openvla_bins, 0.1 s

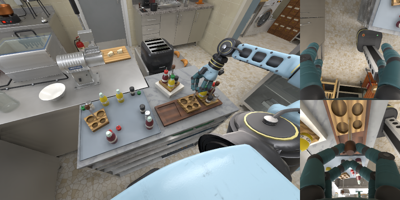R 245 -62 589, -32 66 68, 30 75 -58, 15, tips 18 -15 130, 19 16 130, -19 5 127, -19 -5 126. L -464 150 209, 0 61 79, 87 -39 31, 112, tips 19 66 131, 19 -66 131, -19 -66 131, -19 66 131. Base. Head -30 52. Camera 613, 0 -61 -79

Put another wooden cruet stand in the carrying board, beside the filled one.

128 129 129 128 128 128 0 128 128 128 128 128 128 128 128 128 128 128 128 128 128 128 128 128 128 255 128 128 128 128 128 128 128 128 128 128 128 128 128 128 128 128 128
